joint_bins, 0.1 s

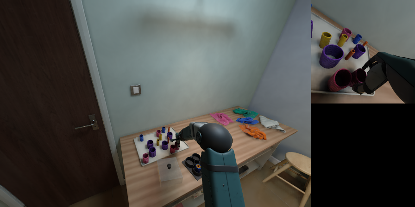R joints -1 36 101 5 0, 676 21 841, 2 0 -100, 100 1 2, 34, tips 15 13 124, 15 80 125, 6 43 74. Torso joints 547. Base. Camera 32 177 1530, 90 4 -44, 4 -100 0

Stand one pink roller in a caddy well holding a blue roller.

128 128 128 128 128 91 128 128 128 128 128 128 128 128 128 128 128 128 128
